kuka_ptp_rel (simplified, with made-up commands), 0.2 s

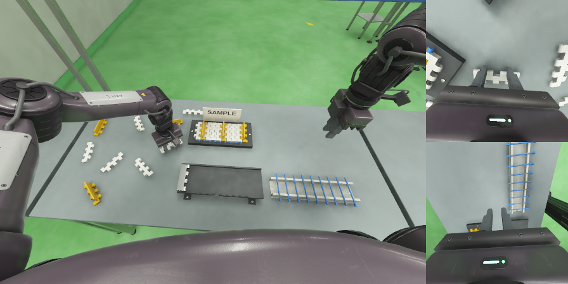R joints 147 68 -147 108 -83 16 41, 423 -400 247, -1 0 -100, -99 17 0, 19. L joints 90 18 -124 70 -57 11 -7, 554 142 20, 0 0 -100, -47 88 0, 44. Torso joints 807. Base. Camera 128 -8 666, 56 -5 -83, -8 -100 0

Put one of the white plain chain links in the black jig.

R: PTP_REL {A1 0.08, A2 0.10, A3 -0.03, A4 0.04, A5 -0.06, A6 -0.04, A7 -0.04}
L: PTP_REL {A1 1.97, A2 2.10, A3 3.52, A4 7.32, A5 -4.14, A6 -3.05, A7 9.95}
L: GRIP(34.5)
